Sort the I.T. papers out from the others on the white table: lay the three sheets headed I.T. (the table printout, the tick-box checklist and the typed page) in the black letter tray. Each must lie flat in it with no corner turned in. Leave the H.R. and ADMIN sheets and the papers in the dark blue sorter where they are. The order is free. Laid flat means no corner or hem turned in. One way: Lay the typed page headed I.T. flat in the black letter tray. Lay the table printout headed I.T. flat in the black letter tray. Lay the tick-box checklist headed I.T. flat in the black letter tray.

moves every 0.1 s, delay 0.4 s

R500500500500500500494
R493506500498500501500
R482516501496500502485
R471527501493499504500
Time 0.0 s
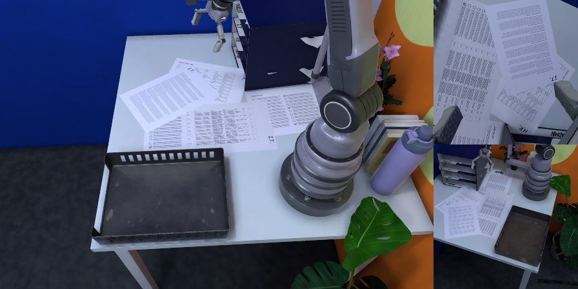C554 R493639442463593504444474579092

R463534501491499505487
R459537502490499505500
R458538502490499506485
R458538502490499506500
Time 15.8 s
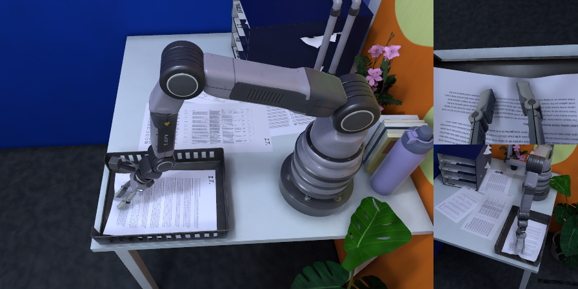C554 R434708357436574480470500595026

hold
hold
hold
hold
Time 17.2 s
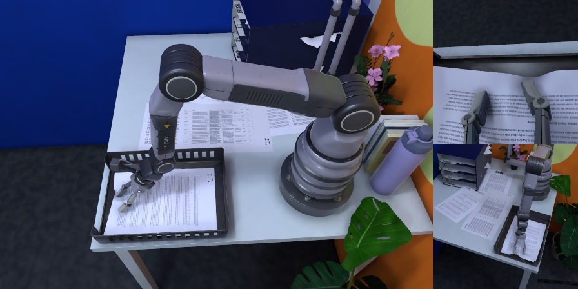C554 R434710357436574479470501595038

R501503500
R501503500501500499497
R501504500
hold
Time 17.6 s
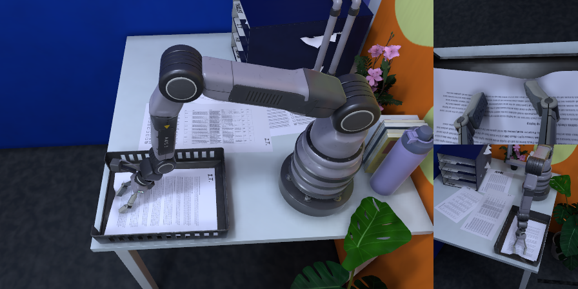C554 R434710357436574479470501595047

R501504501500500499511
hold
R501504500
hold
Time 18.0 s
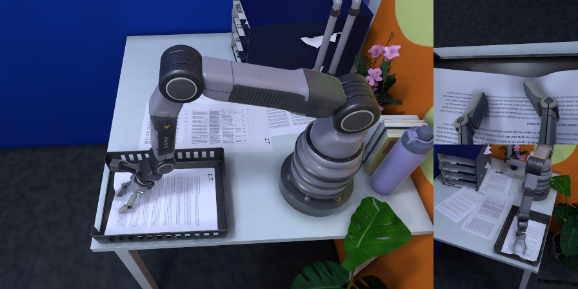C554 R434710357436574479470501595047

hold
R501501500
hold
R501501500500500500497
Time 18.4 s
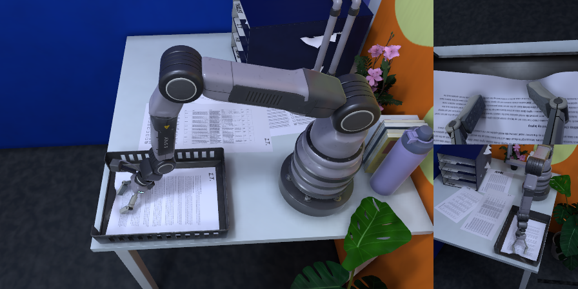C554 R434711357436574479470501595057

R500501500500500500496
R500502500500500500490
R500502500500500500504
hold
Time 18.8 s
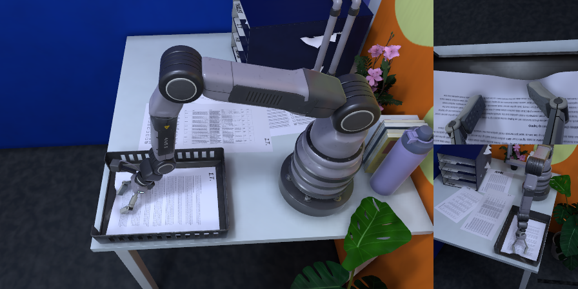C554 R434711357436574479470501595057

R501503500500500499505
hold
hold
hold
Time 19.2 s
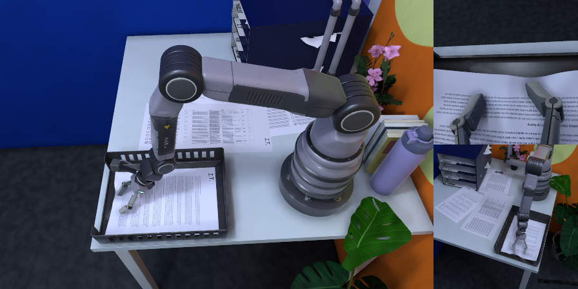C554 R434711357436574479470501595054

hold
hold
R500488500
R500472500500500500503
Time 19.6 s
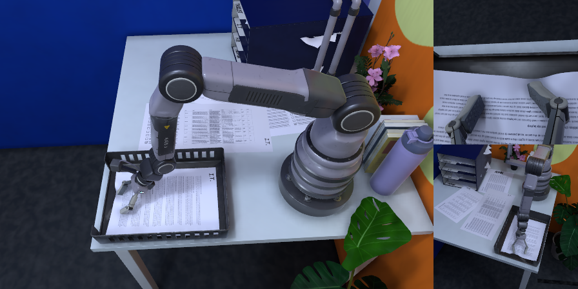C554 R434711357436574479470501595057

R500457501
R502452504500500500497
R508456515500502500500
R516466528500504499492
R522482539500505499500
R525496544500505500494
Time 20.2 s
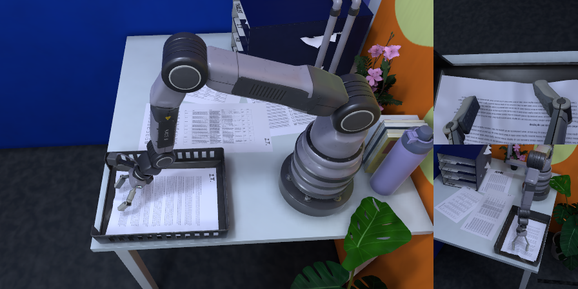C554 R435701357436574479470501595063

R526505546500505500500
R527506546500506500493
R527506547500506500500
R527506547501506500494
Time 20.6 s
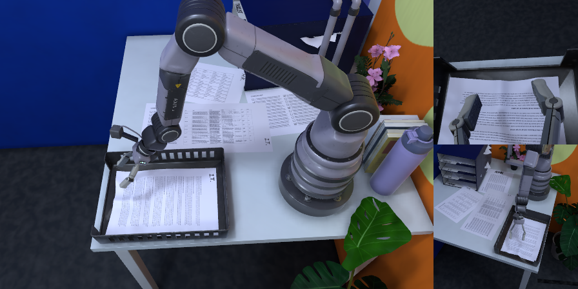C554 R439687365436575482473501596056

R527507547501505499500
R527506547500505499494
R527506547500506500500
R526506546500506500493
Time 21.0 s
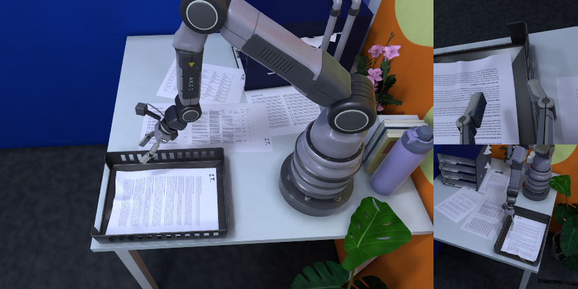C554 R452689387434574487482501598046

R527510546500506500500
R526514544500505500497
R521523535501504500500
R515531525501503499500
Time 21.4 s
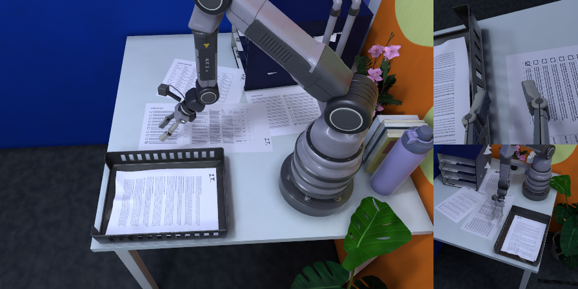C554 R463691406434575492490501599036

R507531513
R503525505500501500500
R500515501
hold
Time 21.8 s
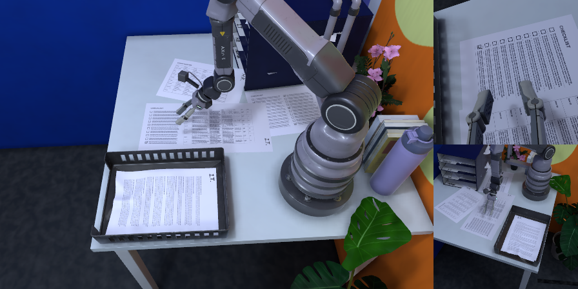C554 R473697423434575497497501600030

hold
hold
R500500499
R500501497
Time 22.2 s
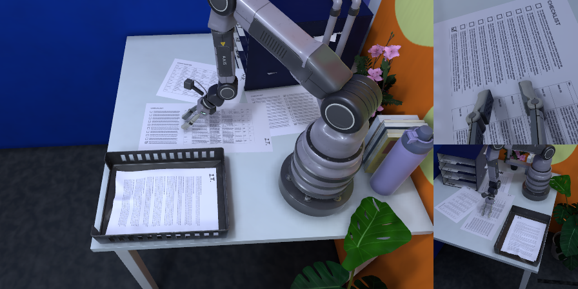C554 R475707427434575499498501600030

R499504497
R499510498
R500511500
R500508500
R501506500
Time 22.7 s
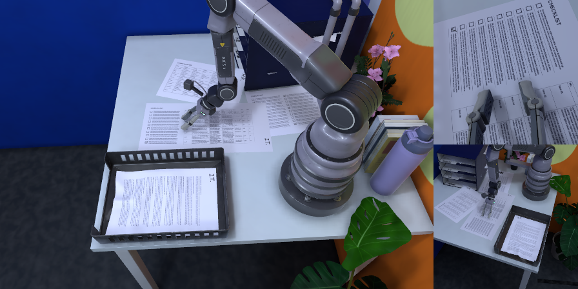C554 R475708426434575499499500600030

hold
R501504500500500499497
R500504500500500499496
R500504500500500499509
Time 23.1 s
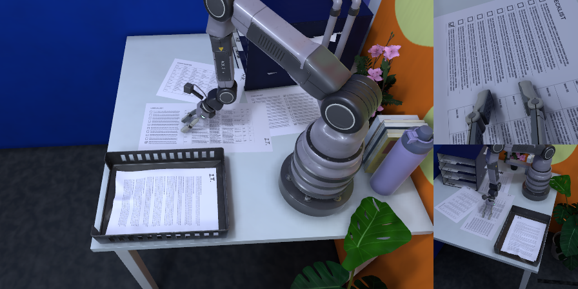C554 R475711426433575499499500600030

hold
hold
hold
hold
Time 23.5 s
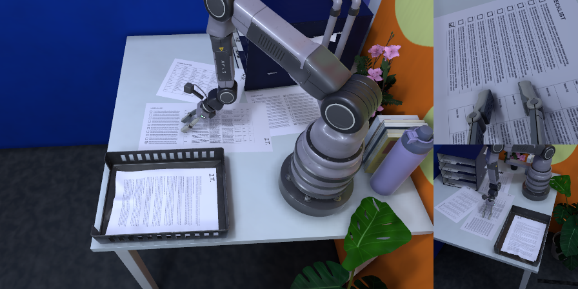C554 R475711426433574499498500600029

hold
R500504499499500499500
R500504499499500499495
hold
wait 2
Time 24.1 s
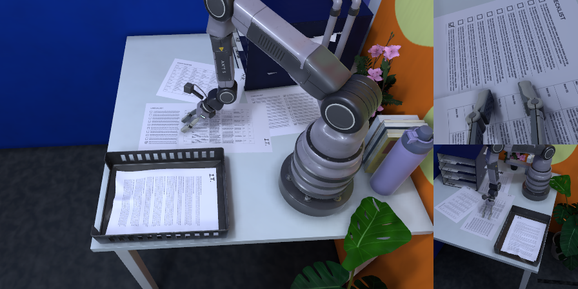C554 R475711426433574499498500600030

R501504499499500499493
hold
hold
hold
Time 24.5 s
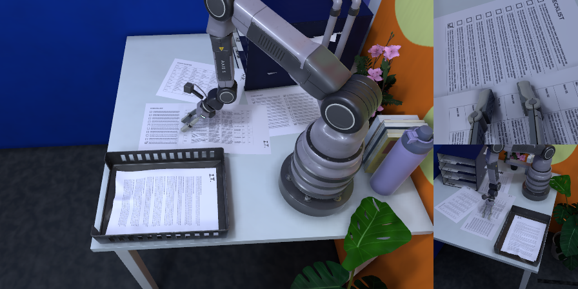C554 R475710426433574499498501600027

R500504499500500499492
hold
hold
R501505499
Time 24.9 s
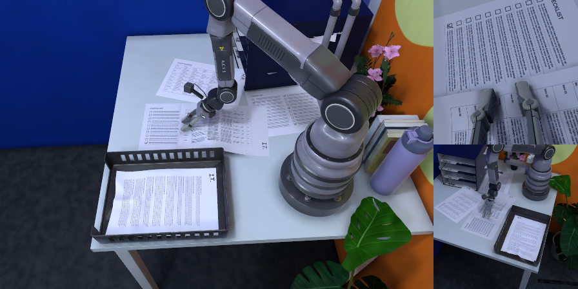C554 R475710426433574498499501600022

R501504499499500499492
hold
R501503499500500499492
hold
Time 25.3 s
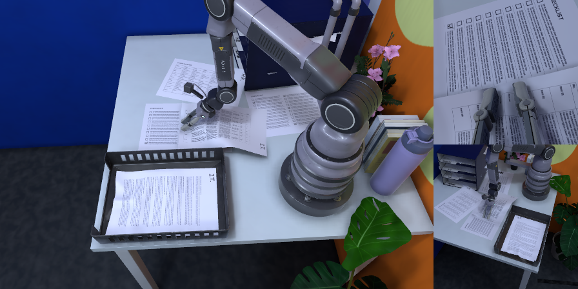C554 R475710426433574499499501600017

R500502500
hold
hold
hold
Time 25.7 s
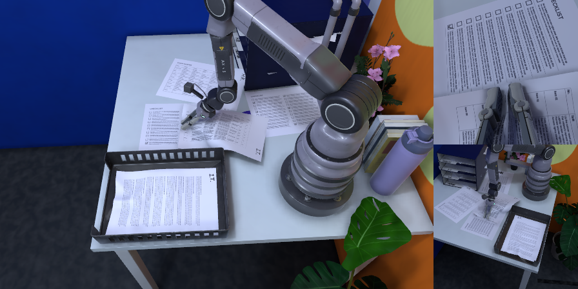C554 R475710426433574498499501600007

hold
hold
hold
hold
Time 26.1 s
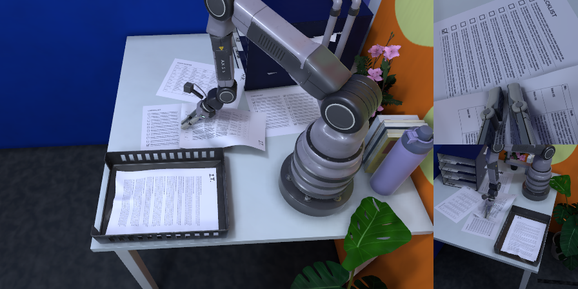C554 R475710426433575498499501600006

hold
hold
hold
hold
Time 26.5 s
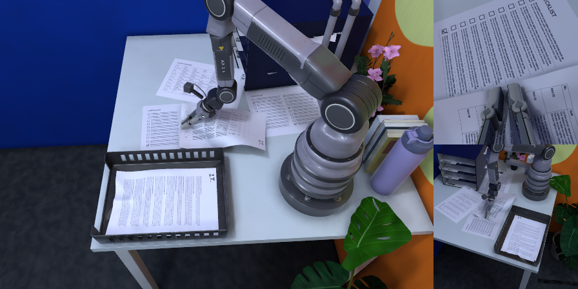C554 R475710426433575498499501600006

hold
hold
hold
hold
hold
R501502499
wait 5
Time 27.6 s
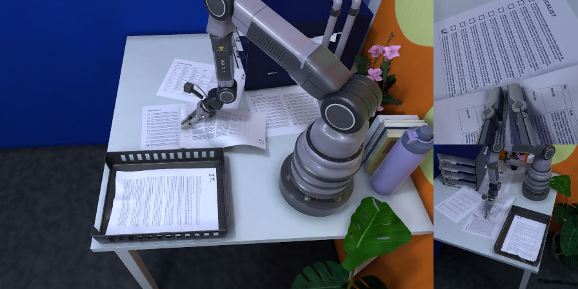C554 R475710426433575498499501600006

hold
hold
hold
hold
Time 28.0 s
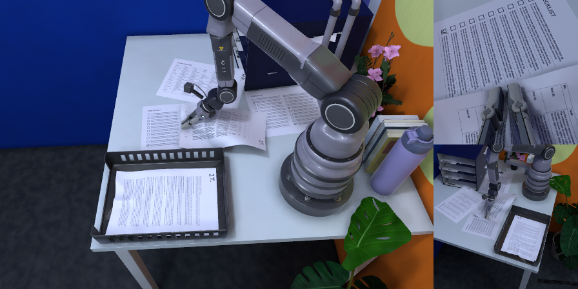C554 R475710426433575498499501600006

hold
hold
hold
hold
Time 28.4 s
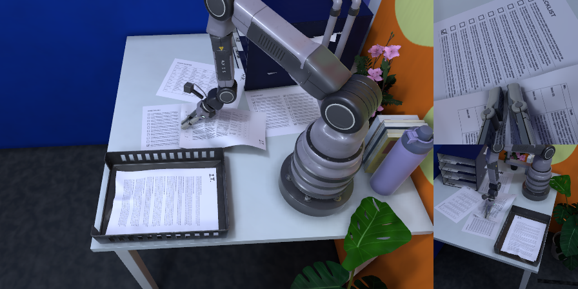C554 R475710426433575498499501600006

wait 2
R500501499
R500500499
hold
R500497500
R500493500
R500482498499500500495
R499470497
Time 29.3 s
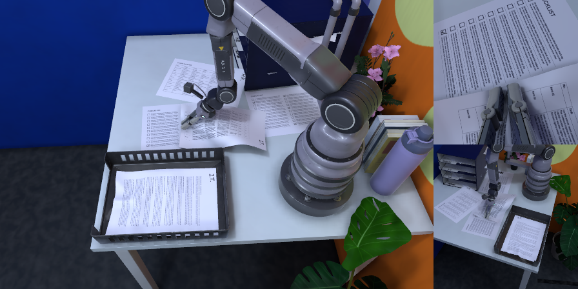C554 R475710426434575498499501600005

R498458496499500500500
R498451494
R497448493499500500500
R497447493498500499500
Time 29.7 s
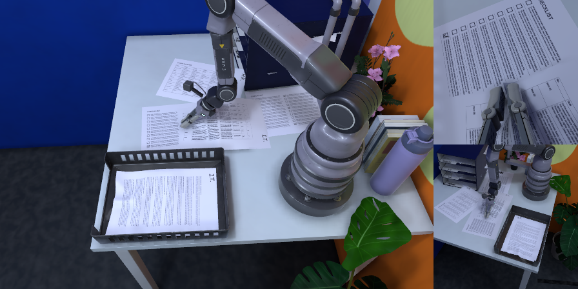C554 R475707426434575498498501600004

R498447494
R498447494498499500500
R497447494
R497447493498500500500
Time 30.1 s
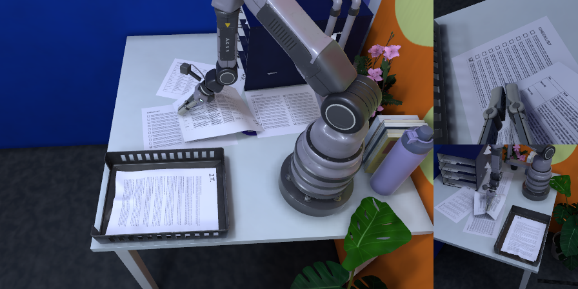C554 R474690424434575497499502600001

R496448490498500499500
R495451484498500499500
R491462472497500499500
R487475460495500499500
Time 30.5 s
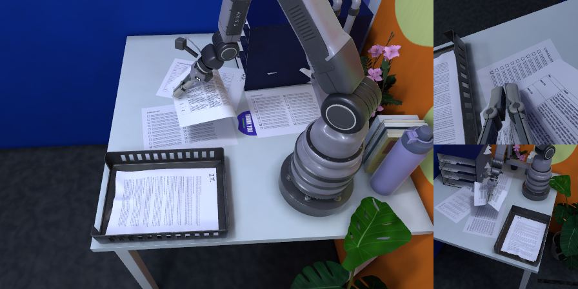C554 R473666421434575495498505600001

R484489452495500499500
R484498449495500499500
R484502448495500499500
R484503449495500499500
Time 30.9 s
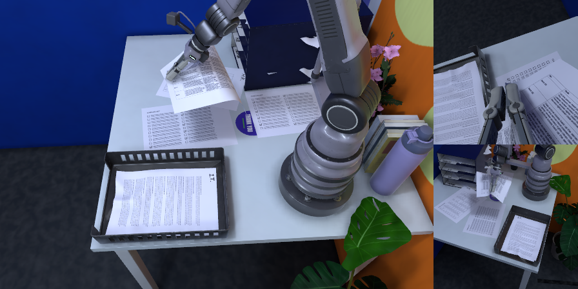C554 R471646414435576493498507600001

R484503449495500498500
R484503449495499498500
R485503451495499499500
R486503454496500499500
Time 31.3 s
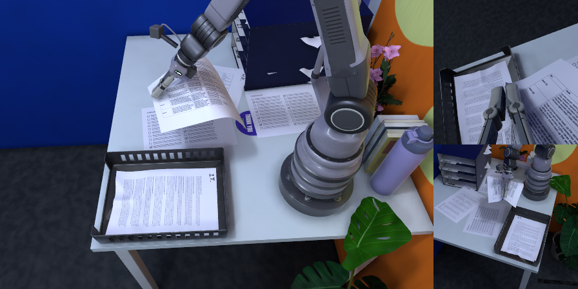C554 R464643394437576488498514599001

R489502463497500499500
R492501474497500499500
R496500487
hold
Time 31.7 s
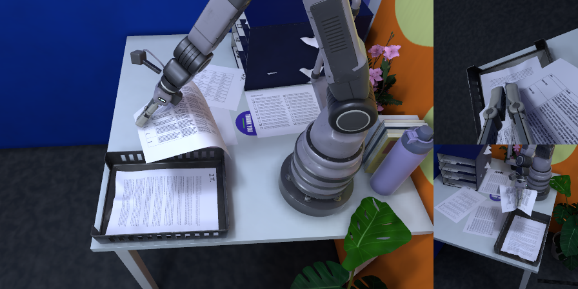C554 R458645373438577483498521598001

R500501499
R500501500
hold
hold
